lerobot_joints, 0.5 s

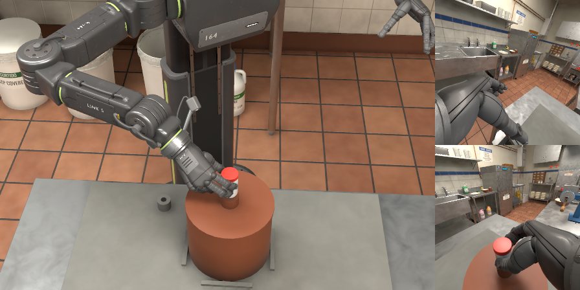R joints 88 71 -87 105 87 -37 60, 576 -243 237, 13 67 -74, 99 -17 2, 26, tips 14 18 105, 20 56 105, 5 56 105, -8 36 47, -18 36 43. L joints 93 80 -67 134 66 -66 115, 486 228 366, 45 -65 -61, -81 -59 3, 81, tips 13 10 103, 18 -89 104, 3 -89 105, -11 -90 102, -24 -88 86. Torso joints 772. Base. Camera 1298 -608 1140, -64 31 -70, 44 90 -1
{"right_j1.pos": 88.5, "right_j2.pos": 71.1, "right_j3.pos": -87.1, "right_j4.pos": 105.1, "right_j5.pos": 86.8, "right_j6.pos": -36.8, "right_j7.pos": 59.8, "right_grip.pos": 32, "right_thumb_x.pos": 13.9, "right_thumb_y.pos": 17.9, "right_thumb_z.pos": 104.6, "right_index_x.pos": 19.8, "right_index_y.pos": 56.2, "right_index_z.pos": 105.2, "right_middle_x.pos": 5.1, "right_middle_y.pos": 56.0, "right_middle_z.pos": 105.4, "right_ring_x.pos": -8.5, "right_ring_y.pos": 36.3, "right_ring_z.pos": 46.8, "right_little_x.pos": -18.3, "right_little_y.pos": 35.5, "right_little_z.pos": 42.9, "left_j1.pos": 93.1, "left_j2.pos": 79.9, "left_j3.pos": -66.8, "left_j4.pos": 133.9, "left_j5.pos": 66.4, "left_j6.pos": -65.7, "left_j7.pos": 115.2, "left_grip.pos": 100, "left_thumb_x.pos": 12.6, "left_thumb_y.pos": 10.3, "left_thumb_z.pos": 103.3, "left_index_x.pos": 17.8, "left_index_y.pos": -89.0, "left_index_z.pos": 104.3, "left_middle_x.pos": 3.3, "left_middle_y.pos": -89.5, "left_middle_z.pos": 105.3, "left_ring_x.pos": -10.6, "left_ring_y.pos": -90.1, "left_ring_z.pos": 102.1, "left_little_x.pos": -23.7, "left_little_y.pos": -87.9, "left_little_z.pos": 85.8, "t1.pos": 772.4, "forward.pos": 0.0, "left.pos": 0.0, "turn_left.pos": 0.0}

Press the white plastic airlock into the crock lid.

{"right_j1.pos": 87.8, "right_j2.pos": 71.0, "right_j3.pos": -87.4, "right_j4.pos": 105.1, "right_j5.pos": 86.2, "right_j6.pos": -36.0, "right_j7.pos": 59.9, "right_grip.pos": 13, "right_thumb_x.pos": 13.9, "right_thumb_y.pos": 39.9, "right_thumb_z.pos": 98.6, "right_index_x.pos": 18.3, "right_index_y.pos": 44.9, "right_index_z.pos": 101.6, "right_middle_x.pos": 4.9, "right_middle_y.pos": 45.7, "right_middle_z.pos": 101.9, "right_ring_x.pos": -8.6, "right_ring_y.pos": 35.7, "right_ring_z.pos": 46.4, "right_little_x.pos": -18.0, "right_little_y.pos": 35.5, "right_little_z.pos": 43.0, "left_j1.pos": 93.1, "left_j2.pos": 79.9, "left_j3.pos": -66.8, "left_j4.pos": 133.9, "left_j5.pos": 66.4, "left_j6.pos": -65.7, "left_j7.pos": 115.2, "left_grip.pos": 100, "left_thumb_x.pos": 12.6, "left_thumb_y.pos": 10.3, "left_thumb_z.pos": 103.3, "left_index_x.pos": 17.8, "left_index_y.pos": -89.0, "left_index_z.pos": 104.3, "left_middle_x.pos": 3.3, "left_middle_y.pos": -89.5, "left_middle_z.pos": 105.3, "left_ring_x.pos": -10.6, "left_ring_y.pos": -90.1, "left_ring_z.pos": 102.1, "left_little_x.pos": -23.7, "left_little_y.pos": -87.9, "left_little_z.pos": 85.8, "t1.pos": 772.4, "forward.pos": 0.0, "left.pos": 0.0, "turn_left.pos": 0.0}
